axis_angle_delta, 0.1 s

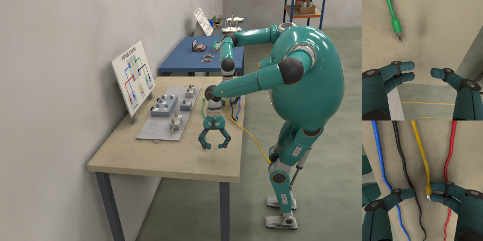R 360 52 862, 1 0 -100, 100 -2 1, 28, tips 0 -23 130, 12 22 131, -12 21 130. L 379 550 896, -2 21 -98, -100 -4 1, 28, tips 0 23 129, 12 -22 131, -12 -22 131. Base. Camera 247 1587 1604, 22 -85 -48, -98 -21 -8

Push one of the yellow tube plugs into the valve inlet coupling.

right position: 1.2 0.0 0.1; rotation: 0.96 0.26 0.10 0.1; gripper: 2.8; thumb: 0.0 -0.1 0.0; index: 0.0 0.0 0.0; middle: 0.0 0.2 0.1
left gripper: 2.8; thumb: 0.0 0.1 0.0; index: 0.0 0.0 0.0; middle: 0.0 0.0 0.0
base: 0.0 0.0 0.0
